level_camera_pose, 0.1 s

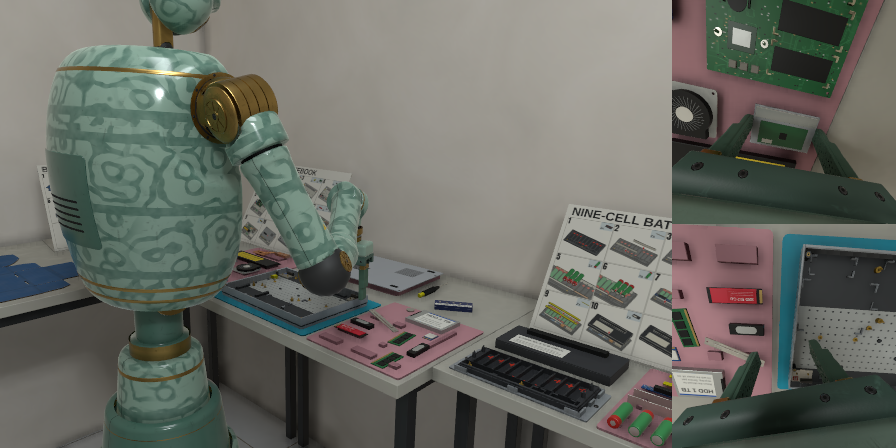R 29 442 1235, 1 100 0, -88 1 48, 67. L -342 483 1645, 1 100 0, -71 0 70, 83. Base. Camera 506, 0 22 97, 100 -1 0
R507610559501600500412501548067 L414621661501600500429500570083 B500500500

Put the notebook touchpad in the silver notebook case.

R514611550501600500423501564072 L414621661500600500429500570073
